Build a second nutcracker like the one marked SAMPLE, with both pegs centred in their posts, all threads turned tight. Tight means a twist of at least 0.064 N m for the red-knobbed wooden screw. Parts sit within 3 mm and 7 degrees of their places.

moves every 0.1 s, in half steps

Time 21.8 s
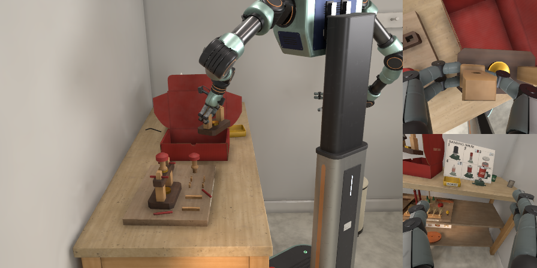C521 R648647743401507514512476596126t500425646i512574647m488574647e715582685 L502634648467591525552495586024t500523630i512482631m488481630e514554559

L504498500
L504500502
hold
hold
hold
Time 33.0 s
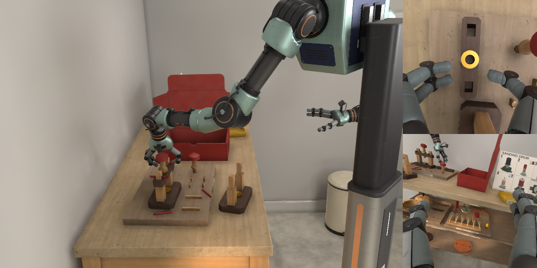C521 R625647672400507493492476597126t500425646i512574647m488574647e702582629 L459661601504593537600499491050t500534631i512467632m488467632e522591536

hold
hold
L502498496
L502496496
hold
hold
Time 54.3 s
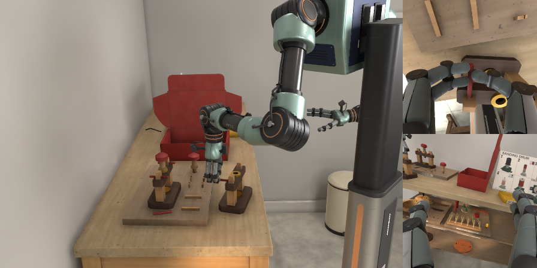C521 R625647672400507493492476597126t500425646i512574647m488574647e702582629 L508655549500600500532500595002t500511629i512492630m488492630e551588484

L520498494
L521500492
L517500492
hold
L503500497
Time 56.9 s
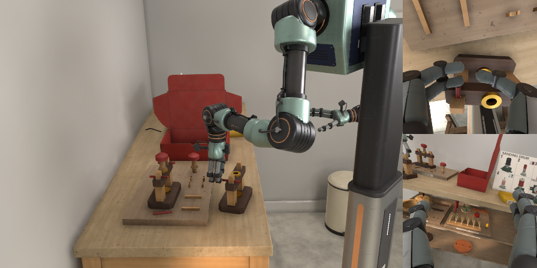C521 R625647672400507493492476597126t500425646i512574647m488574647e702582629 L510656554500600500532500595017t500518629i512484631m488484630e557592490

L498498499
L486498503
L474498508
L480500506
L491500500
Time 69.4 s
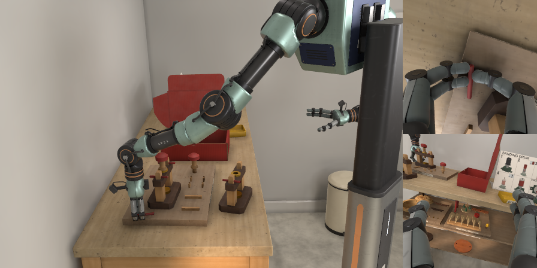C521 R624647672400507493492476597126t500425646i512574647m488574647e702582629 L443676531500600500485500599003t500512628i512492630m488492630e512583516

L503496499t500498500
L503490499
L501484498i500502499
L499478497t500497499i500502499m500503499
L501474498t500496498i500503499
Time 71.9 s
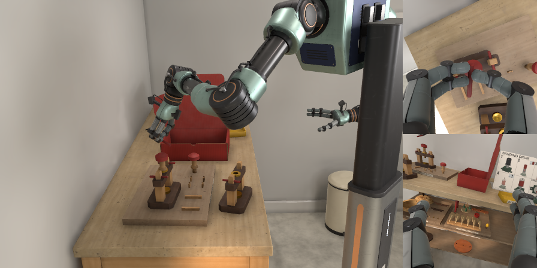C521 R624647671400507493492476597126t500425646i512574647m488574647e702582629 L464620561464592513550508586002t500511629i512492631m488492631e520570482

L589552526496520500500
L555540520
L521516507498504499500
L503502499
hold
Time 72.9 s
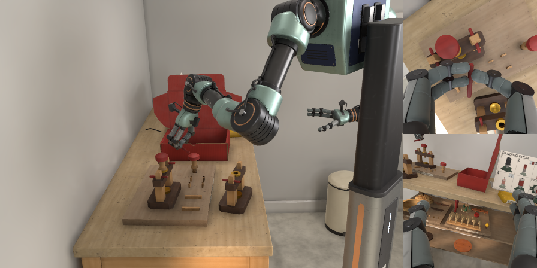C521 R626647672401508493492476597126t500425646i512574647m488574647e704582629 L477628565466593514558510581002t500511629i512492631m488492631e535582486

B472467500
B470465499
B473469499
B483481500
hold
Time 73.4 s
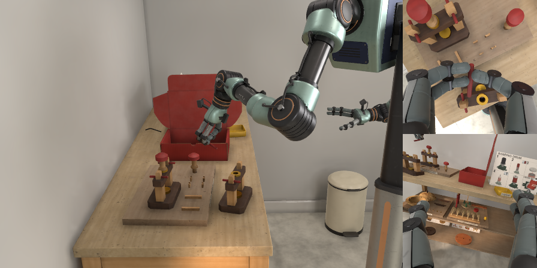C521 R650648674400506493492476597126t500425646i512574647m488574647e724582631 L502626567464592514558511581002t500511629i512492630m488492630e555582488

hold
hold
hold
hold
hold
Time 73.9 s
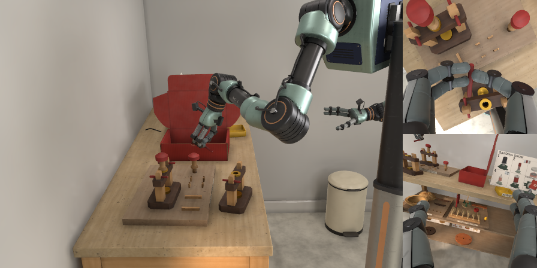C521 R645647673401508493492476597126t500425646i512574647m488574647e724582631 L497628566466593514558510581002t500511629i512492630m488492630e554582488

hold
hold
hold
hold
L508518517502492495500
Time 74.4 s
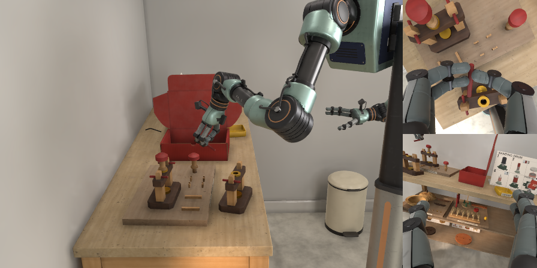C521 R647647673400507493492476597126t500425646i512574647m488574647e724582631 L498628567465593514558510581002t500511629i512492630m488492630e555582488

L523536536504482486500
L533560545504476480500
L532574542502472475500
L529580534493474466500
L524574526485476459500
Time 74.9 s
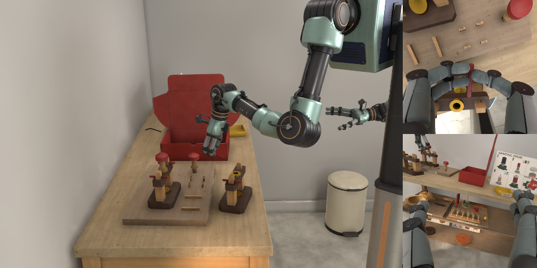C521 R647647674400507493492476597126t500425646i512574647m488574647e724582631 L506644576482598509541499591002t500511629i512492630m488492630e566598511

L522560514487484466500
L523544503490490478500
L517522496495496491500
L508506497
hold
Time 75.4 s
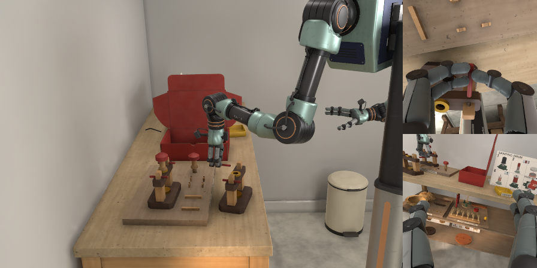C521 R647647674400507493492476597126t500425646i512574647m488574647e724582631 L510654578500600500533500595002t500511629i512492630m488492630e566600521

hold
L511500494
L524502491
L526502490
L524502491
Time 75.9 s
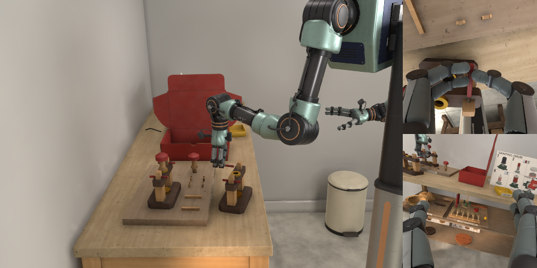C521 R647647674400507493492476597126t500425646i512574647m488574647e724582631 L513654577500600500533500594002t500511629i512492630m488492630e569601520

L518500493
L517500492
L517500492
L519500491
L521500492
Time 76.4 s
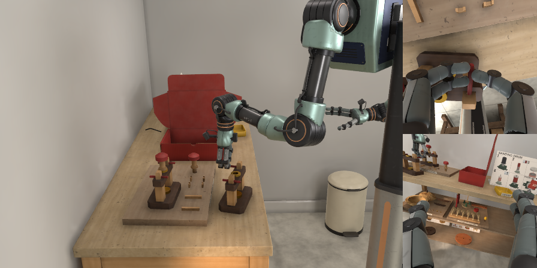C521 R647647674400507493492476597126t500425646i512574647m488574647e724582631 L519655576499600500533500595002t500511629i512492630m488492630e573601517

L518498493
L511500494
hold
hold
hold
Lt500498499i500502499m500502499
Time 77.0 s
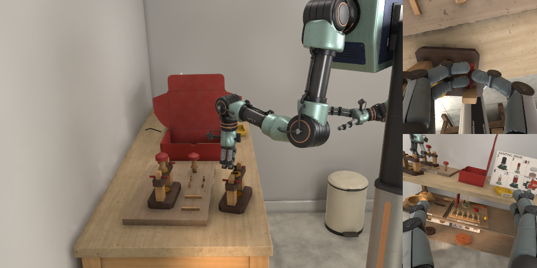C521 R647647674400507493492476597126t500425646i512574647m488574647e724582631 L521655575500600500533500594002t500511629i512492630m488492630e575601516

L501500498t500500501i500501500m500500501
L503500497t500502500i500498500m500498500
L501500498t500503500i500497500m500497500
L485500504t500505500i500495500m500495500
L465498511t500505500i500493500m500493500
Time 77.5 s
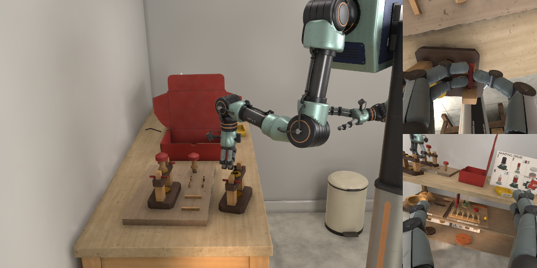C521 R647647674400507493492476597126t500425646i512574647m488574647e724582631 L520655575500600500533500594007t500514630i512490630m488490630e574601517

L455498513
L456500516i500496500
L473504521500498500500
L497506523
L509504519
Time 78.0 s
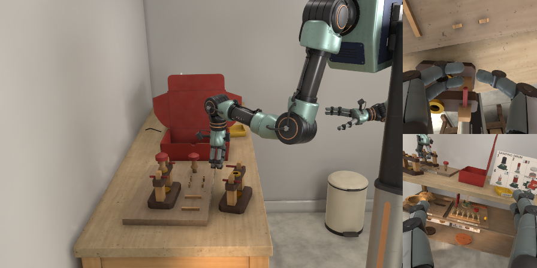C521 R647647674400507493492476597126t500425646i512574647m488574647e724582631 L512656580500600500532500595017t500517630i512484630m488484630e568601524

L510500513500500500500
L514498502
L523500493
L525500487
L523498488
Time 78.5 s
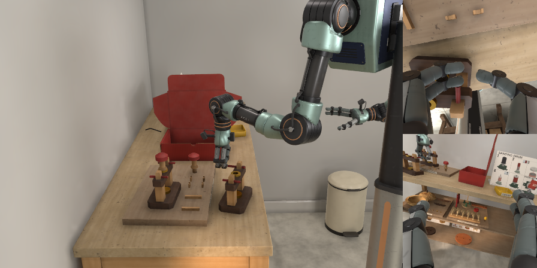C521 R647647674400507493492476597126t500425646i512574647m488574647e724582631 L517656581500600500532500595017t500517630i512484630m488484630e572602524

L517498492
hold
L503500499
L498500499
L488500503
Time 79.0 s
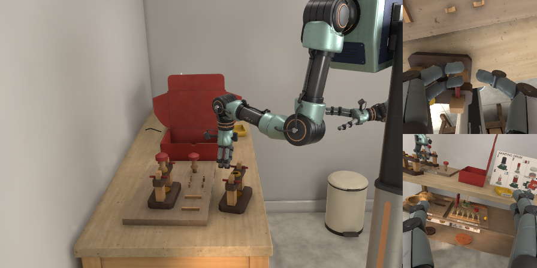C521 R647647674400507493492476597126t500425646i512574647m488574647e724582631 L519656580500600500532500595017t500517630i512484630m488484630e574602523

L475498507
L481498505
hold
L499498497
hold
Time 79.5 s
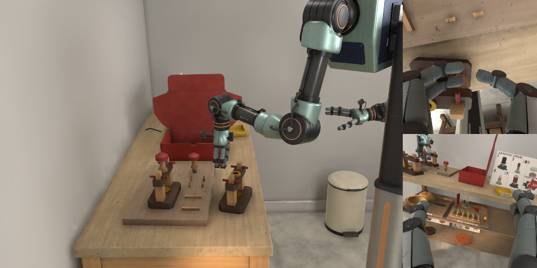C521 R647647674400507493492476597126t500425646i512574647m488574647e724582631 L515656581500600500532500595017t500517630i512484630m488484630e571602525

hold
hold
L484472512506494507500t500508500i500492500m500492500
L465448530512486516500t500515501i500484501m500484501
L446440553519478521500t500517503i500483503m500483503
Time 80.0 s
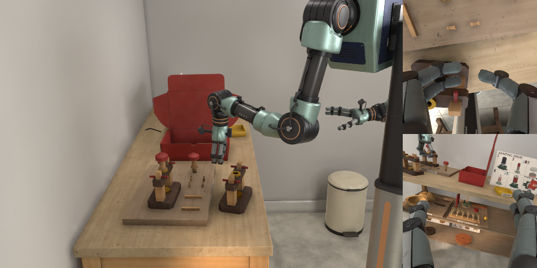C521 R647647674400507493492476597126t500425646i512574647m488574647e724582631 L512651585495600504528498596029t500524630i512478631m488478631e570601525

L435450570520470520500
L426460579514466508500
L425470583504466495500t500502500
L434482571494474484500
L447494556485482478500
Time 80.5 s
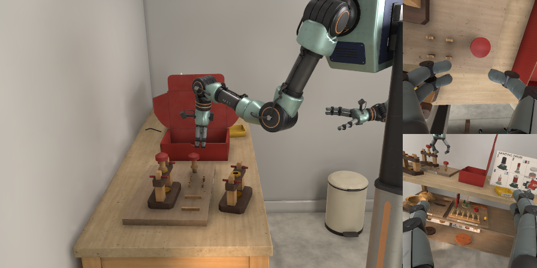C521 R647647674400507493492477597126t500425646i512574647m488574647e724582631 L493642604490599508500492600052t500535632i512466633m488466633e556596546

L463510539486486481500
L478524525490490487500
L492524509
hold
L502500496500500500500
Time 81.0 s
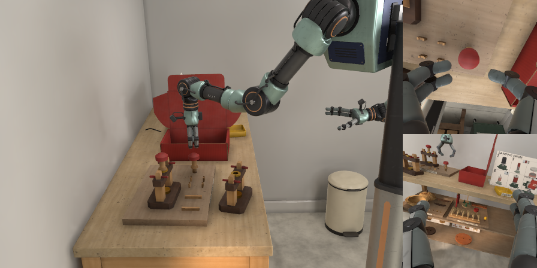C521 R647647674400507493492476597126t500425646i512574647m488574647e724582631 L488646611500600500493500600052t500535632i512466633m488466633e547588558

hold
hold
L499520497
L499542497502500501500
L501550498
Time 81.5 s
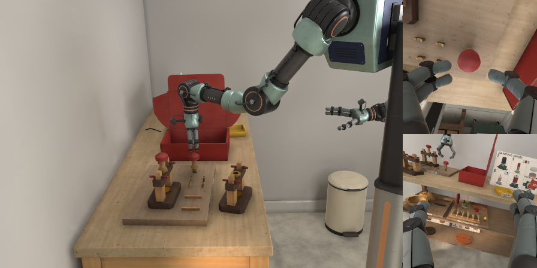C521 R647647674400507493492476597126t500425646i512574647m488574647e724582631 L487650611500600500493500600052t500535632i512466633m488466633e547588558

L501544498
L502536496
L502528496
L501520498
L501514498
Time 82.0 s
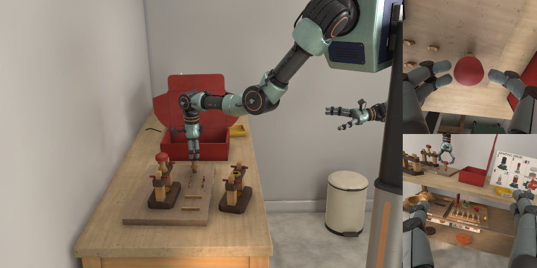C521 R647647674400507493492476597126t500425646i512574647m488574647e724582631 L488660611500600500493500600052t500535632i512466633m488466633e547588559

L501506498
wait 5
L502498496
hold
hold
hold
Lt500494497i500505497m500505497
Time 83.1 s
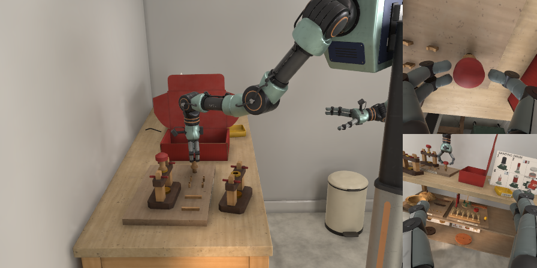C521 R647647674400507493492476597126t500425646i512574647m488574647e724582631 L488661611500600500493500600052t500535632i512466633m488466633e547588559

hold
Lt500495498
Li500504499m500504499
Li500505500m500505500
Lt500492500i500505500m500505500
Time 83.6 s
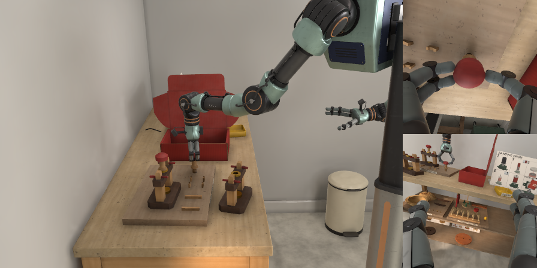C521 R647647674400507493492476597126t500425646i512574647m488574647e724582631 L488661611500600500493500600040t500530629i512472631m488473630e547588559

Lt500494500i500505500m500505500
Lt500499500i500501500m500501500
Lt500498498i500504498m500504498
Lt500494496i500507497m500507497
Lt500491496i500508497m500508497
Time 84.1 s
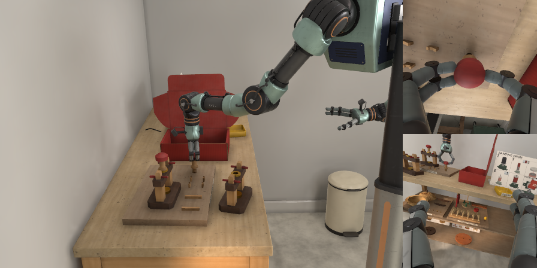C521 R647647674400507493492476597126t500425646i512574647m488574647e724582631 L488661611500600500493500600037t500528629i512474630m488474630e547588559

hold
L501488498t500491497i500508497m500508497
L501474498
L503456493502500501500
L508440486503500503500
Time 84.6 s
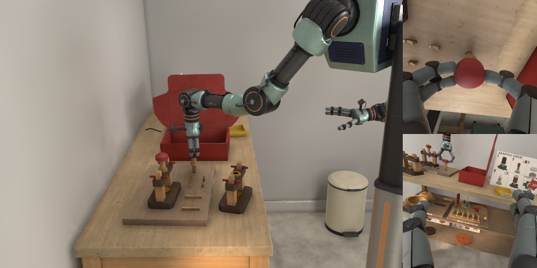C521 R647647674400507493492476597126t500425646i512574647m488574647e724582631 L488656610500600501493499600036t500528629i512474630m488475630e548589558

L515438476509498510500
L524450465514498519500
L533460455519498526500
L538462449523500532500
L544458440523498532500
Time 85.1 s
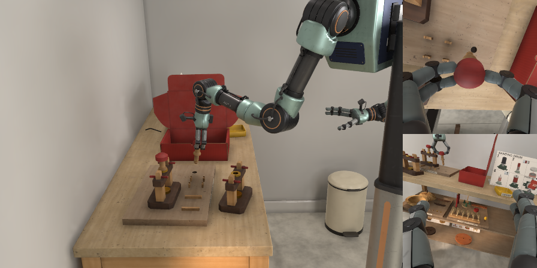C521 R647647674400507493492476597126t500425646i512574647m488574647e724582631 L494643602481597514493485599036t500528629i512474630m488475630e561599539

L554450427519498526500
L558444418511498516500
L563446412502496505500
L565448406493496495500
L565454406486496483500
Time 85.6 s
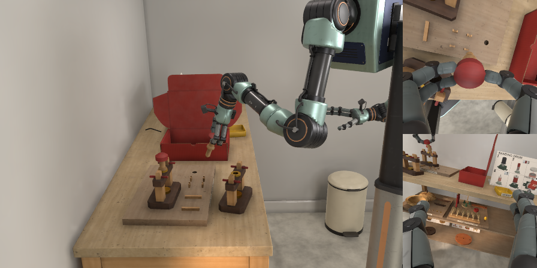C521 R647647674400507493492476597126t500425646i512574647m488574647e724582631 L509629581469593520493477597036t500528629i512474630m488475630e570598506

L562462407480496471500
L558476412474498460500
L549494423475498458500
L535518445481498468500
L522532466491498481500
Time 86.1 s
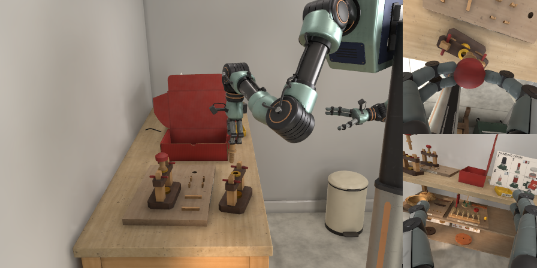C521 R647647673400507493492476597126t500425646i512574647m488574647e724582631 L524626561496600502487497599036t500528629i512474630m488475630e555582487

L509522484
L502506495
hold
hold
hold
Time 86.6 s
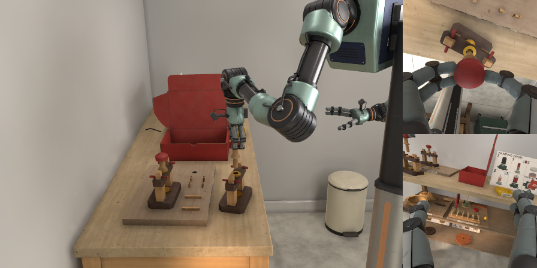C521 R647647673400507493492476597126t500425646i512574647m488574647e724582631 L525629559499600501487499599036t500528629i512474630m488475630e556581486

hold
hold
L500500500
hold
hold
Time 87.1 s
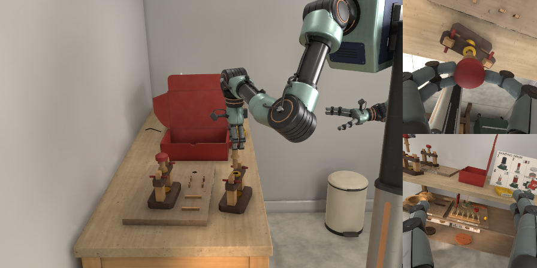C521 R647647673400507493492476597126t500425646i512574647m488574647e724582631 L525629559500600501487499599036t500528629i512474630m488475630e556582486

hold
L501508498498496499500
L503518499498492499500
L503522499500492500500
L503518499500494500500
L501516498500494500500
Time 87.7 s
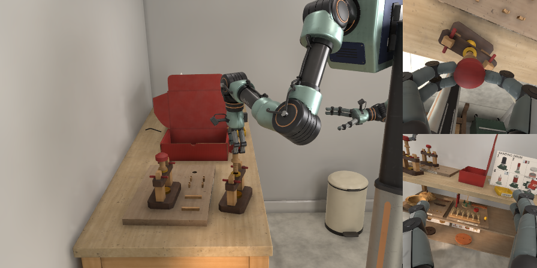C521 R647647674400507493492476597126t500425646i512574647m488574647e724582631 L525633559500600500482500598036t500528629i512474630m488475630e560585488

L501516498500494500500
L501518498500494500500
L501518498500494500500
L501514498500494500500
L500510500
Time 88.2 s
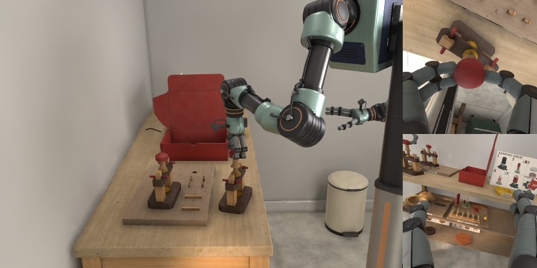C521 R647647673400507493492476597126t500425646i512574647m488574647e724582631 L525637559500600500476500597036t500527629i512474630m488475630e563587490

hold
hold
hold
L501500498500546500500
L501500498500592500500
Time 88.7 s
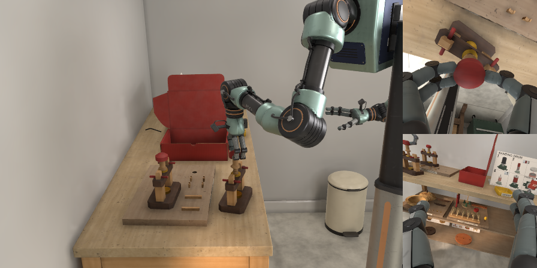C521 R647647673400507493492476597126t500425646i512574647m488574647e724582631 L525638559500600500488500599036t500527629i512474630m488475630e564588490

L501500498500612500500
L501500498500614500500
L501500498500616500500
L501500498500616500500
L501500498501614498500
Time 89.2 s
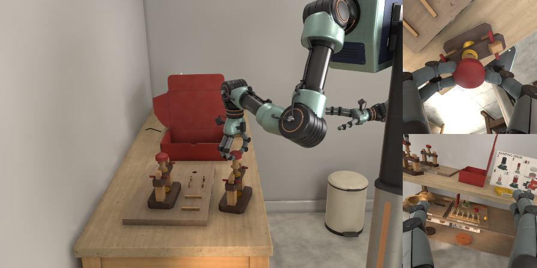C521 R647647673400507493492476597126t500425646i512574647m488574647e724582631 L525638559500600500579500561036t500527629i512474630m488475630e564588490

L501500498501616498500
L501500498500614500500
L501500498502616501500
L501500498501614498500
L501500498500616500500
